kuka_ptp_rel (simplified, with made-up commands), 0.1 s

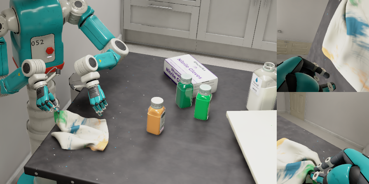R joints 20 12 -27 128 -6 -88 80, 372 -56 77, 37 49 -79, 80 -60 0, 0, tips 12 24 83, 13 34 83, 4 29 45, -7 27 40, -14 27 36. L joints 59 27 -60 101 21 -85 27, 425 76 61, 15 34 -93, -92 39 -1, 3, tips 9 -22 83, 11 -40 83, 4 -28 48, -6 -26 43, -14 -26 39. Torso joints 296. Camera 1472 -399 888, -72 43 -54, 49 87 3

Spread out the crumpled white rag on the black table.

L: PTP_REL {A1 -1.35, A2 0.52, A3 0.40, A4 0.49, A5 -0.20, A6 0.20, A7 1.47}
L: GRIP(18.5)
